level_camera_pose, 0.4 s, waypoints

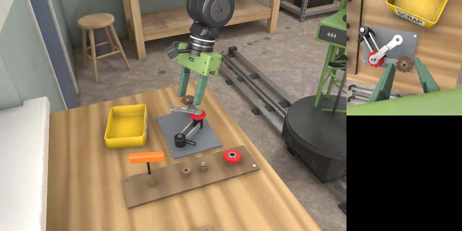R 11 459 672, -25 95 -21, -66 0 76, 48. Camera 517, -4 60 80, 100 7 0
R503615418475595479434500576048

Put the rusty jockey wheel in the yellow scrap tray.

R503615418475595479434500576030
